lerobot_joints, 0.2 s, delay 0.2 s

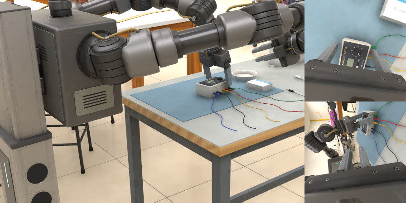R joints 104 32 -116 51 -63 89 -79, 609 -235 180, -27 89 -37, 27 -30 -92, 20. L joints 108 -12 -116 64 -69 14 -6, 624 -31 44, 25 4 -97, 12 -99 -1, 88. Torso joints 634. Base. Camera -460 -1241 561, 51 79 -34, 83 -56 -5
{"right_j1.pos": 104.4, "right_j2.pos": 31.7, "right_j3.pos": -116.0, "right_j4.pos": 50.7, "right_j5.pos": -63.0, "right_j6.pos": 89.3, "right_j7.pos": -79.0, "right_grip.pos": 18, "left_j1.pos": 108.2, "left_j2.pos": -12.2, "left_j3.pos": -116.4, "left_j4.pos": 63.7, "left_j5.pos": -68.8, "left_j6.pos": 14.3, "left_j7.pos": -5.6, "left_grip.pos": 80, "t1.pos": 634.1, "forward.pos": 0.0, "left.pos": 0.0, "turn_left.pos": 0.0}

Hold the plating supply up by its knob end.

{"right_j1.pos": 104.4, "right_j2.pos": 31.6, "right_j3.pos": -116.1, "right_j4.pos": 50.6, "right_j5.pos": -62.8, "right_j6.pos": 89.5, "right_j7.pos": -78.9, "right_grip.pos": 18, "left_j1.pos": 107.4, "left_j2.pos": -12.1, "left_j3.pos": -116.7, "left_j4.pos": 63.5, "left_j5.pos": -68.2, "left_j6.pos": 13.7, "left_j7.pos": -5.7, "left_grip.pos": 80, "t1.pos": 634.1, "forward.pos": -0.1, "left.pos": 0.0, "turn_left.pos": 0.0}
